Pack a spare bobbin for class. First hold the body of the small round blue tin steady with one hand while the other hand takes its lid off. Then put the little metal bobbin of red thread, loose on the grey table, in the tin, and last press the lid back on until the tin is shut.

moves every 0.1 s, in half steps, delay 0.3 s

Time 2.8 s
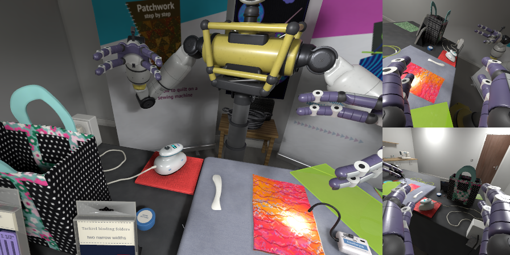C529 R437542451514514402402489485201t529383735i529616735m471616735r471384735e416631595 L584564359405530512500462593202t529617735i529383734m471383734r471617734e736603417

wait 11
L497498501
L493498501
L490496504498502499500
L484494506e500488489
L482492507498502499500e501482487
L477492508497504501500e500482485
L475490509497504501500e498480484
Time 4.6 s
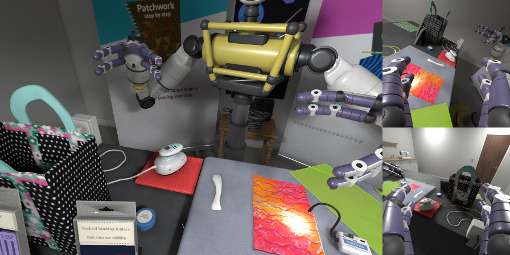C529 R437542451514514402402489485201t529383735i529616735m471616735r471384735e416631595 L583564359405530512500463593202t529617735i529383734m471383734r471617734e736602416

L472490510497504501500e499478482
L470486514497504501500e500474480
L470490515496504498500e500472480
L469490513e500470480
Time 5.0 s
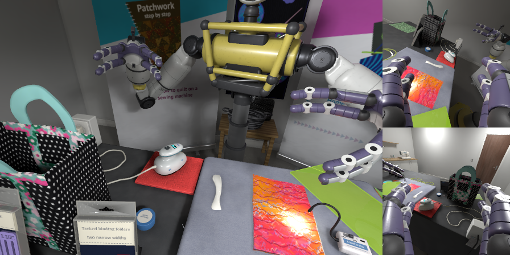C529 R437542451514514402402489485201t529383735i529616735m471616735r471384735e416631595 L578562361406531514503464593202t529617735i529383734m471383734r471617734e736598412

L470490514496502500500e501470483
L470492514496504500500e501466481
L470492514e503460482
L470492514496502498500e505456483
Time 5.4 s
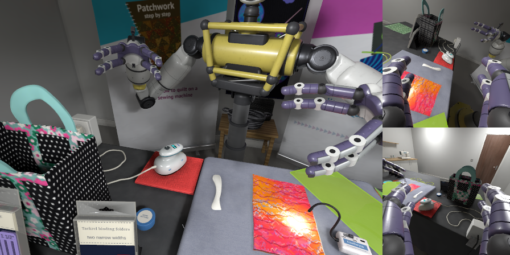C529 R437542451514514402402489485201t529383735i529616735m471616735r471384735e416631595 L571559364407532516505466594202t529617735i529383734m471383734r471617734e735591407

L475494513e506456485
L478496510496500498500e511456489
L479500509496500498500e511452489
L482498507e512450492
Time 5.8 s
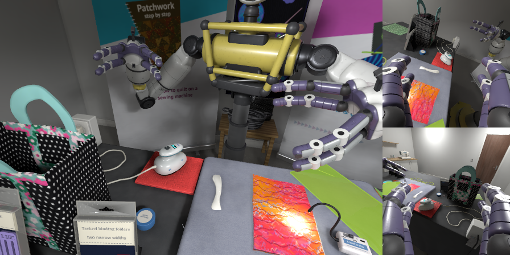C529 R437542451514514402402489485201t529383735i529616735m471616735r471384735e416631595 L565558367408534518507469595202t529617735i529383734m471383734r471617734e735582403

L487502505496498498500e513450495
L491502501e516450498
L494504498498496499500e515450500
L497504497498496499500e519456506
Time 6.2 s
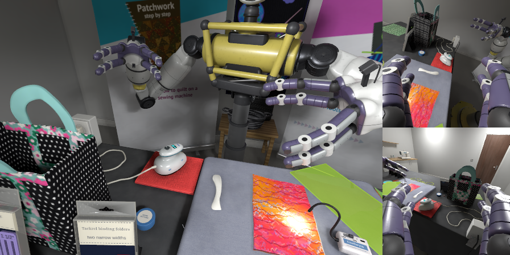C529 R437542451514514402402489485201t529383735i529616735m471616735r471384735e416631595 L560558370408536518507471595202t529617735i529383734m471383734r471617734e737572400

L502506496498496499500e520456509
L505506493498494499500e518452508
L506508490498494499500e520458510
L509508489498494499500e519464512
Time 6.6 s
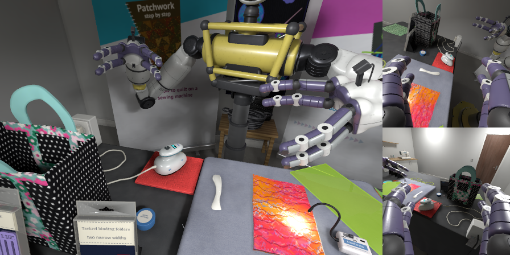C529 R437542451514514402402489485201t529383735i529616735m471616735r471384735e416631595 L558559369408537515505473596202t529617735i529383734m471383734r471617734e739563399

L512506486498492499500e520466515
L512508486501492498500e522468516
L514506486501492498500e516466513
L517508485500492500500e517470516
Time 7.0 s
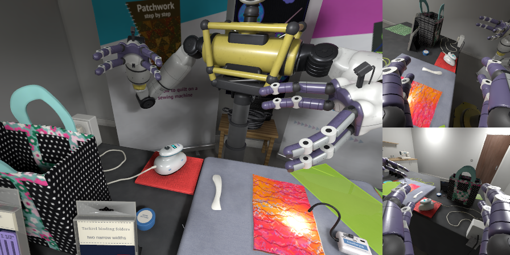C529 R437542451514514402402489485201t529383735i529616735m471616735r471384735e416631595 L559560367408538511501474597202t529617735i529383734m471383734r471617734e743554401

L517506485500492500500e515476515
L517506485500494500500e515480515
L514506486500494500500
L514506488500494500500
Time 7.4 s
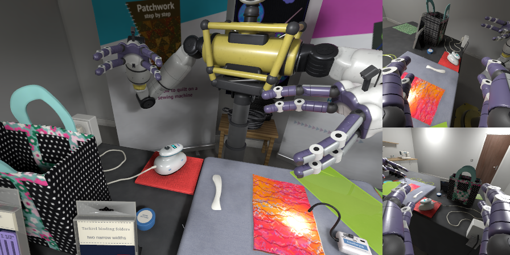C529 R437543451514514402402489485201t529383735i529616735m471616735r471384735e416631595 L562562364408538506495474596202t529617735i529383734m471383734r471617734e747547404

L513504490500494500500
L513502490499494502500
L510502491
L508502492500496500500
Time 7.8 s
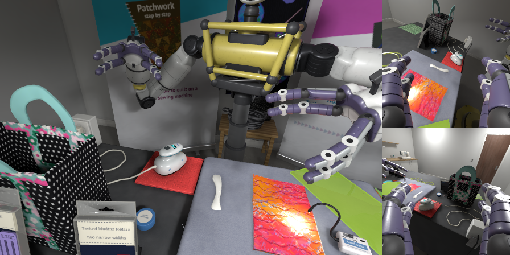C529 R437542451514514402402489485201t529383735i529616735m471616735r471384735e416631596 L565563361408538501491473596202t529617735i529383734m471383734r471617734e750544408

L505502493
hold
L503500499
hold
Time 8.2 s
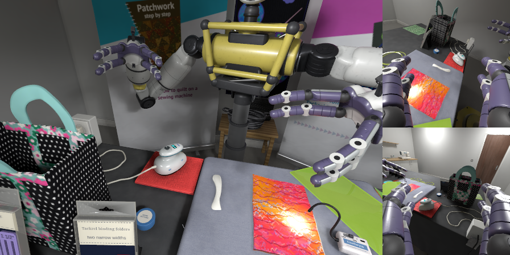C529 R437542451514514402402489485201t529383735i529616735m471616735r471384735e416631596 L568563359407537498487473596202t529617735i529383734m471383734r471617734e752542410

hold
R501500498t500501500i500499500m500499500r500501500 Lt500499500i500501500m500501500r500499500
R505506489503502499500t500512500i500488500m500488500r500512500 L496502500t500488500i500512500m500512500r500488500
R509512478505504498500 L492502499498498499500i500512500m500512500r500488500
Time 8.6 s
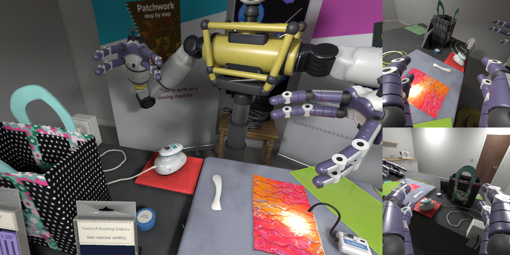C529 R437542451514514402402489485201t529383735i529616735m471616735r471384735e416631596 L568563358407537498487473596202t529617735i529383734m471383734r471617734e752542410

R515516465507506499500t500510499i500490499m500490499r500510499 L490502498t500490500i500511500m500511500r500489500
R519518456510508498500t500506499i500490499m500490499r500510499 L489502500498498499500t500494500i500511500m500511500r500489500
R520524448512508496500t500505500i500489500m500489500r500511500 L487502501496496498500t500495500i500511500m500511500r500489500
R523528440514510497500t500506500i500488500m500488500r500512500 L485502500497496497500t500495500i500510500m500510500r500490500
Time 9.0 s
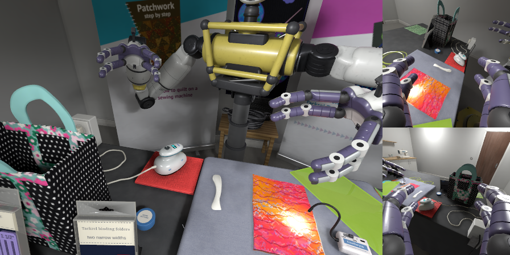C529 R439544448512516402401490486184t529395735i529605735m471605735r471396735e416630593 L567564358407538497486474596185t529605735i529395735m471395735r471605735e752543410

R526530437514510497500t500508500i500488500m500488500r500512500 L483502499497496497500t500493500i500504500m500504500r500496500
R526528437514510497500t500508500i500488500m500488500r500512500 L483504499496496498500t500492500i500503500m500503500r500497500
R524528437515510495500t500508500i500488500m500488500r500512500 L480504502494496498500t500501500i500505500m500505500r500495500
R524528438515508495500t500508500i500488500m500488500r500512500 L478504500494494498500t500495501i500517501m500517501r500484501
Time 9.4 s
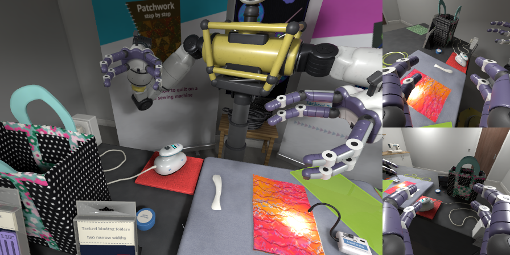C529 R443550436505525403401493493161t529404734i529590734m471590734r471410735e413628580 L564564358408539494484476596164t529597735i529408735m471408735r471592735e750544407

R526530437515508495500t500509500i500488500m500488500r500512500 L475504498494494498500t500499500i500503500m500503500r500497500
R526532437514510497500t500510500i500488500m500488500r500512500 L474506500494494498500t500497499i500494499m500494499r500505499
R524532437514510497500t500510500i500488500m500488500r500512500 L474506500495494496500r500509499
R524530437515510495500t500510500i500488500m500488500r500512500 L472504499494494498500
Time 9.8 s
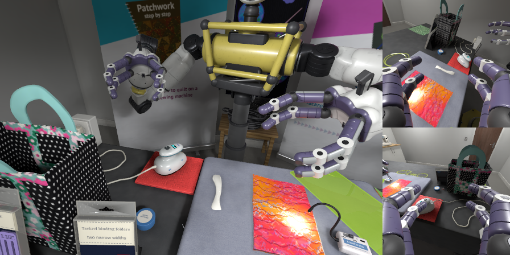C529 R448557423500535406400497499134t529415734i529575734m471575734r471425734e414625562 L559565358409541490480480596147t529591736i529419735m471419735r471582735e747546404

R524528437515510495500t500510500i500488500m500488500r500512500 L472504499494494498500
R524530437514510497500t500511500i500488500m500488500r500512500 L472504499494494498500
R524530438514510497500t500512500i500495500m500495500r500505500 L474504500495494496500
R524530438515510495500t500512500i500495500m500495500r500505500 L471504501495496496500
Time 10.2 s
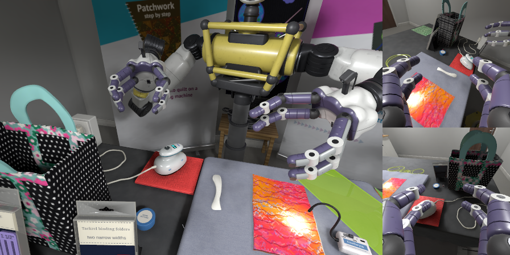C529 R453564409493544411400499507106t529428734i529560734m471560734r471440734e419623544 L553567357411543485476484596155t529590734i529410734m471410734r471590734e742549399

R524530437514510497500t500512500 L472506499494494498500
R524530437512510496500t500501500i500496500m500496500r500504500e530478439 L472506499494494498500
R524532437512510496500t500507499i500486498m500486498r500514498 L474504500494494498500
R523530436513510495500t500502500i500497500m500497500r500503500 L472504499494494498500
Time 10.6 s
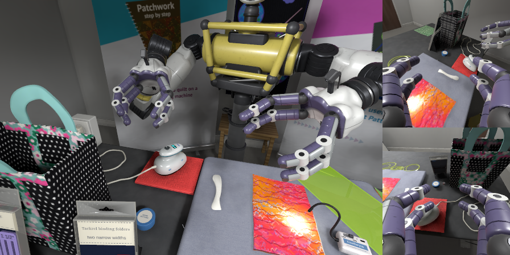C529 R457571395488554417401501515082t529444734i529551734m471551734r471449734e426619528 L547568356413544480472488595155t529590734i529410734m471410734r471590734e735552394

R524532437515510495500t500510499i500490498m500490498r500510498 L475506498494496498500
R524530437512508496500t500501501i500507501m500507501r500493501 L476504501494496498500
R524532437512510496500 L478504500494496498500
R524532437512510496500e538472446 L478504500497496497500e473504482
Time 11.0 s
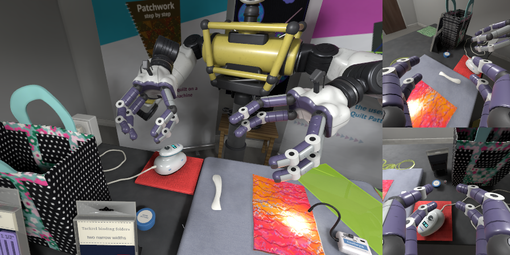C529 R462578382484563424403502522067t529450734i529543734m471543734r471457734e433614514 L541569356415545475468492594155t529590734i529410734m471410734r471590734e729555389

R525532435512510496500e537470448 L481502499496496498500
R523532436512510496500 L483502499496496498500
R524532438512510496500 L485502500496496498500
R523532440510508498500 L487502501
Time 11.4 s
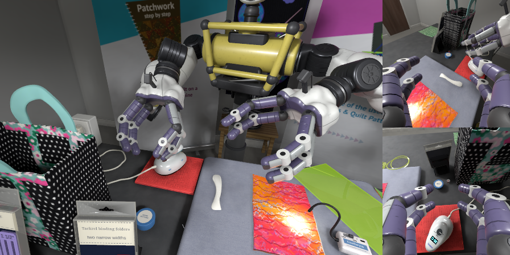C529 R467586368480571433405501530071t529451735i529548734m471548734r471452734e442608501 L536570355416546471465496594155t529590734i529410734m471410734r471590734e722558385

R518528447507508499500 L488502502498498499500
R516522457505506498500 L491502501498498499500
R514514467503504497500 L491502501
R510512476503502499500 L494502500498500499500
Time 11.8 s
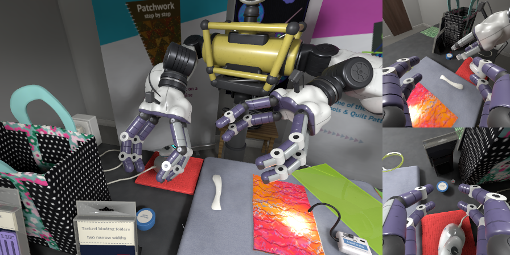C529 R471593356477579442407500537072t529451735i529549735m471549735r471451735e452601490 L533570355418547468463499593155t529590734i529410734m471410734r471590734e717559383

hold
hold
R500500500
R498502499498500499500 L500500500
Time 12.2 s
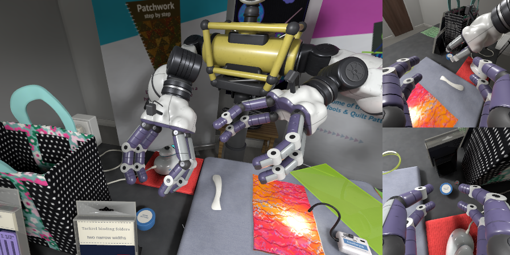C529 R474597349476582447408499540072t529451735i529549735m471549735r471451735e458596484 L532571355418547467462500593155t529590734i529410734m471410734r471590734e715560381

hold
R500500500
hold
hold
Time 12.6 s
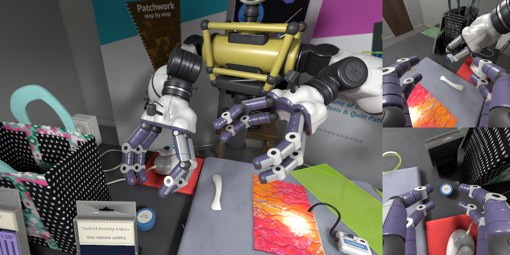C529 R474597349476581446408500540072t529451735i529549735m471549735r471451735e458597484 L532571355418547467462500593155t529590734i529410734m471410734r471590734e715560381

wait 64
R495508487e496492498
R487516473
R480526459
R479532452
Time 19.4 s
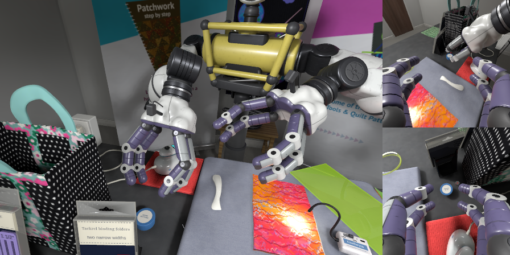C529 R474597349477581446408500540072t529451735i529549735m471549735r471451735e458597484 L532571355418547467462500593155t529590734i529410734m471410734r471590734e715560381

R479538452
R481542457
R485542470
R491538481e496514509
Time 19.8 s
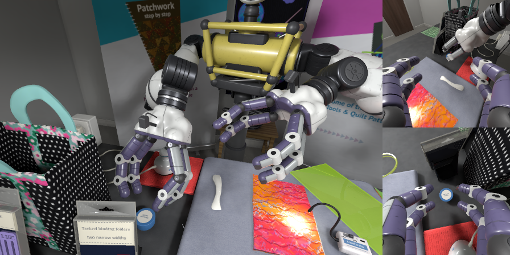C529 R470602341477582447408500540072t529451735i529549735m471549735r471451735e460594482 L532571355418547467462500593155t529590734i529410734m471410734r471590734e715560381

R495530491
R498522495
R499512497 L500500500
hold
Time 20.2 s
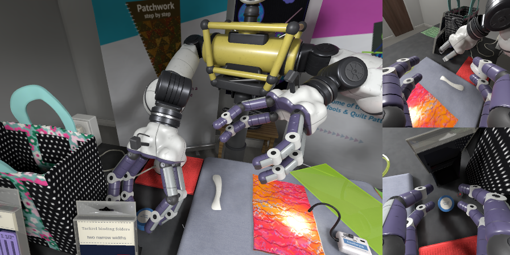C529 R467611334477582447409500540072t529451735i529549735m471549735r471451735e461593482 L532571355418547467462500593155t529590734i529410734m471410734r471590734e715560381

hold
hold
hold
hold
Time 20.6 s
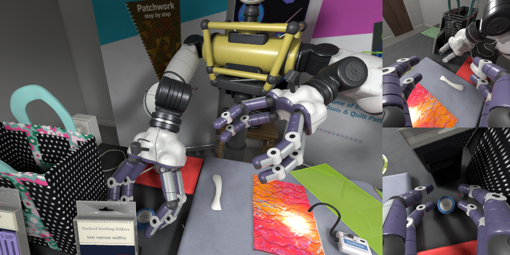C529 R467613334476581446408500540072t529451735i529549735m471549734r471452734e461595482 L532571355418547467462500593155t529590734i529410734m471410734r471590734e715560381

hold
hold
hold
Rm500500501
Rr500499501
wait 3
Rr500498500
hold
R499502497
R499496497
R499494497m500500499
Rm500500499r500501500
hold
hold
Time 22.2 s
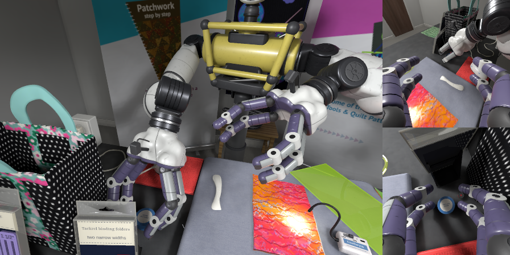C529 R466612333476581446408500540072t529451735i529549735m471549735r471450735e461595482 L532571355418547467462500593155t529590734i529410734m471410734r471590734e715560381

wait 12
Rt500503500i500498500m500498500r500503500
Rt500513500i500488500m500489500r500512500
Rm500489500r500512500
Rt500506500i500490500m500489500r500505500
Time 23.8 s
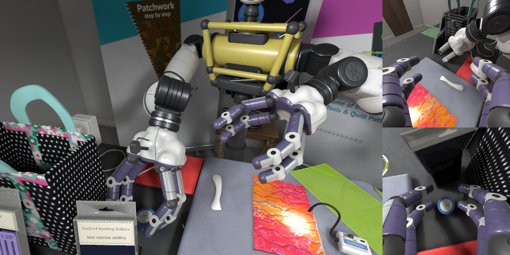C529 R466612333477581446408500540072t529451735i529549735m471549734r471451735e461595482 L532571355418547467462500593155t529590734i529410734m471410734r471590734e715560381

Rt500503500m500501500
Rt500503499i500498499m500497499r500505499
Rt500506498i500494498m500492498r500511497
Rt500509497i500489497m500486497r500516496
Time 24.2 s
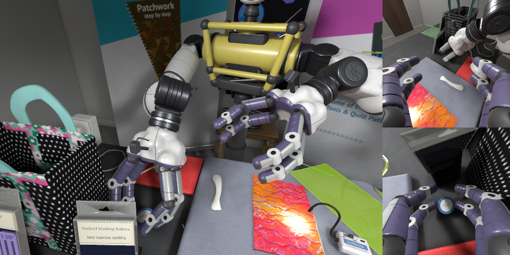C529 R466612333477581446408500540048t529463735i529536735m471539735r471460735e461595482 L532571355418547467462500593155t529590734i529410734m471410734r471590734e715560381

Ri500491497r500514496
Rt500502499i500496499m500488497r500512497
Rt500493502i500508503m500495500r500503500
Rm500494500r500504500
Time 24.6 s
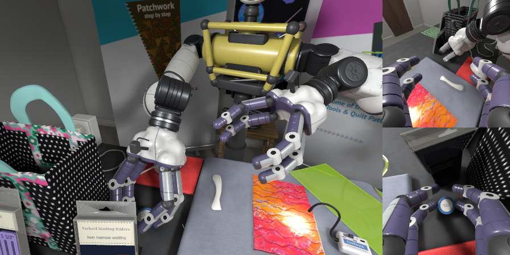C529 R466612333477581446408500540031t529472732i529528732m471539734r471462734e461595482 L532571355418547467462500593155t529590734i529410734m471410734r471590734e715560381

Rt500495502m500493500r500505500
Rt500498501m500492499r500506499
Rm500492499r500507499
R501486503i500501500m500491498r500508498
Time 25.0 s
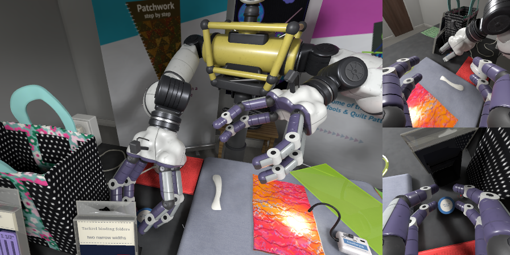C529 R466612333477581446408500540041t529466734i529533734m471539735r471461735e461595482 L532571355418547467462500593155t529590734i529410734m471410734r471590734e715560381

R503466508m500490498r500509498
R511446515500492494500r500510498 L486504498
R519440521503484488500m500489497r500511498e482480497 L462510497
R523446518505476483500r500512498 L435518494
R528456516506472481500m500488497r500512497 L415524490500498500500
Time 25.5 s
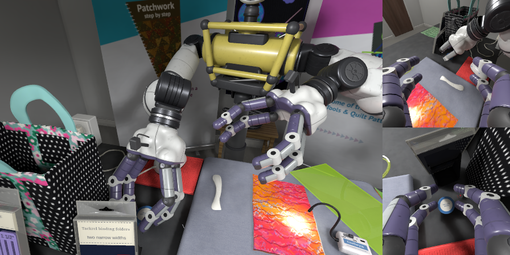C529 R467608334477581446408500540044t529465735i529535734m471538736r471461736e461594482 L532571355418547467462500593155t529590734i529410734m471410734r471590734e715560381

R532456516505470478500r500513497 L404526492
R531460515505470478500m500487496r500514496 L399528492
R531460513505472478500m500486496r500515496 L396530489e397530476
R530464512502474479500 L398532485
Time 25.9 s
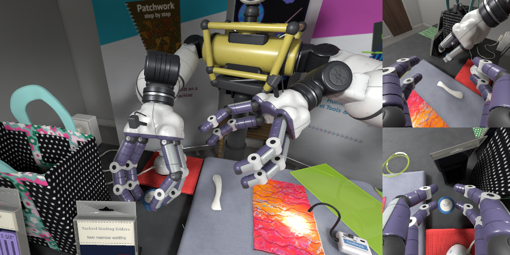C529 R473597338494583445404509525044t529465735i529535734m471538736r471461736e457590482 L519574354418547467463500593155t529590734i529410734m471410734r471590734e701565376

R526470511502478484500m500485496r500516496 L411534484
R518480510503484488500r500517495 L432532482
R512488503501490492500m500484495 L451526482
Rm500483495r500518495 L467518486
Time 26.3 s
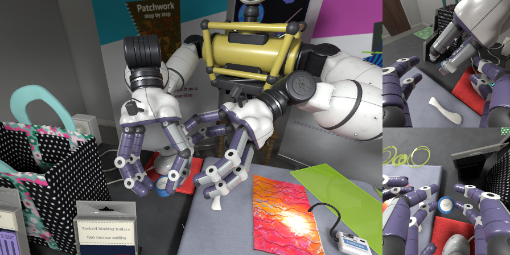C529 R481589341518584448403523505044t529465735i529535734m471538735r471461736e456586480 L497581351418548467462500593155t529590734i529410734m471410734r471590734e679571371

Rr500518495 L482512492
Rm500482494r500519494
Rm500481494r500520494
hold
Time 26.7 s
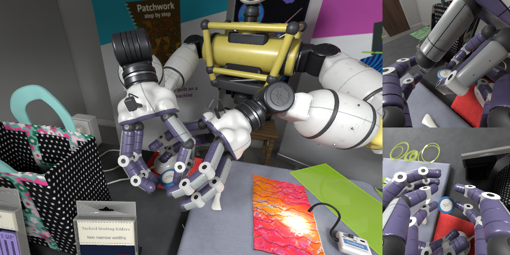C529 R484586342527583451404529497044t529465735i529535734m471538735r471462735e457584479 L485586348418548467462500593155t529590734i529410734m471410734r471590734e668575370

Rm500480494r500520494 L500500500
Rm500479494r500521493
Rr500522493
Rm500478493
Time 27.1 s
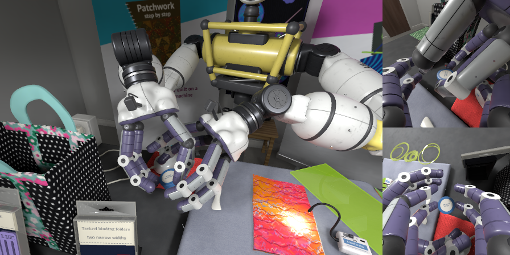C529 R484586342527583451404529497044t529465735i529535734m471538735r471462735e457585479 L484587348418547466462500592155t529590734i529410734m471410734r471590734e667576370

Rr500522493
Rm500477493r500523493
Rm500476493
Rr500524493
Rm500475492r500524492
Rr500525492
Rm500474492
Rm500473492r500526492
hold
Rm500472491r500527491
hold
Rm500471491r500528491
hold
Rm500470490r500529490
Rm500469490
Rr500530490
Rm500468490
Rm500468489r500531490
Rm500467489
hold
Rm500466489r500532489
Lm500513501r500487501
Rm500465488r500533489
Lm500513501r500487501
Rm500464488r500534488 Lm500513500r500487500
Lm500513500r500487500
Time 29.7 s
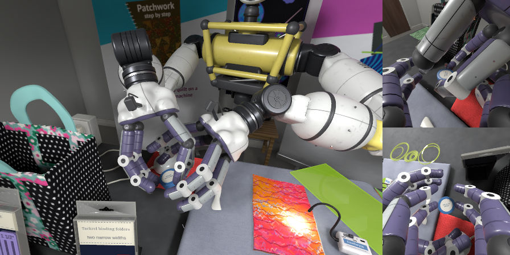C529 R484586342527583451404529497044t529465735i529535734m471538735r471462735e457585479 L484587348418547466462500592155t529590734i529410734m471413734r471587735e667576370

Rm500463487r500535488 Lm500513500r500487500
Lm500512499r500488499
Rr500536488 Lm500512499r500488499
Rm500462486r500536487 Lm500512499r500488499
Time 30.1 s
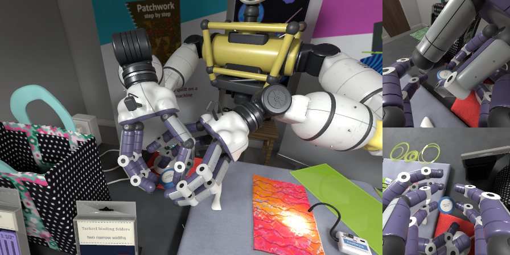C529 R484586342527583451404529497044t529465735i529535734m471538735r471462735e457585479 L484587348418547466462500592155t529590734i529410734m471431735r471569735e667576370

Rr500537487 Lm500512498r500488498
Rm500461486 Lm500512498r500488498
Lm500512498r500488498
Rr500538486 Lm500512497r500488497
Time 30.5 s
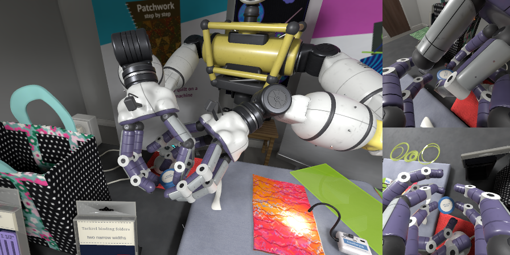C529 R484586342527583451404529497044t529465735i529535734m471538735r471462735e457585479 L484587348418547466462500592156t529591734i529410734m471446734r471554734e667576370

Rm500460485 Lm500512497r500488497
Rr500539486 Lm500512497r500488497
Rm500459485 Lm500512496r500488496
Rr500540486
